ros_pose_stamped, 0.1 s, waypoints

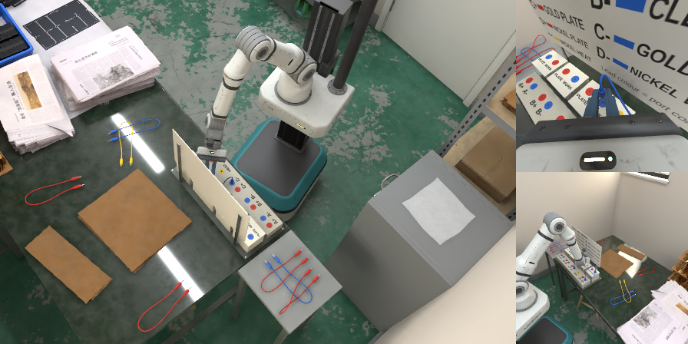R 623 -49 143, 72 38 -58, 47 -88 0, 11. Base. Camera 1410 468 1888, -46 -19 -87, -54 84 10
pose: {position: {x: 0.6227, y: -0.0486, z: 0.1429}, orientation: {x: -0.861, y: -0.217, z: -0.446, w: 0.110}}
gripper: {position: 0.0110}
base: {forward: 0.0000, left: 0.0000, turn_left: 0.000}

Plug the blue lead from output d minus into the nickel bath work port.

pose: {position: {x: 0.6221, y: -0.0480, z: 0.1363}, orientation: {x: -0.860, y: -0.216, z: -0.449, w: 0.111}}
gripper: {position: 0.0000}
